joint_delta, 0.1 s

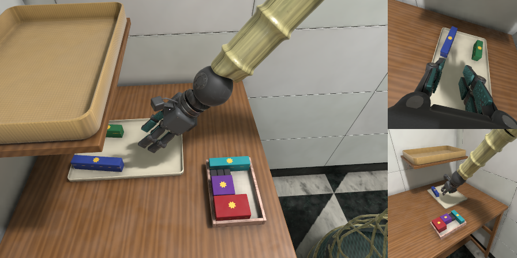R joints 135 0 15 97 60 9 113, 929 -63 102, 67 13 -73, 18 -98 -1, 43. Torso joints 503. Camera 728 337 615, 14 -65 -75, -98 -19 -1

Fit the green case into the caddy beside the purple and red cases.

R471469444427528443499500 T501
